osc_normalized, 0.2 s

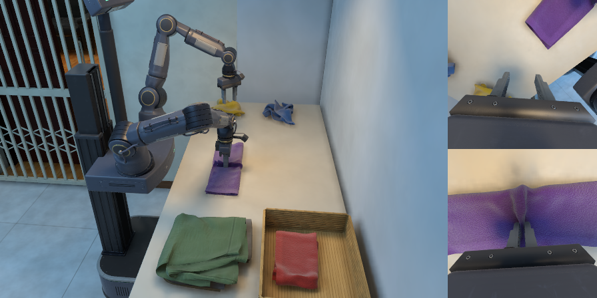R 431 6 22, 1 0 -100, 1 -100 0, 9. L 421 297 213, 0 0 -100, -77 -64 0, 51. Base. Camera 582 -1415 973, -10 85 -52, 99 10 -1

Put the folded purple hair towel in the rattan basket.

[0.005, 0.001, 0.144, 0.000, 0.000, 0.000, 0.92, 0.000, 0.000, 0.000, 0.000, 0.000, 0.000, 0.08, 0.000, 0.000, 0.000]
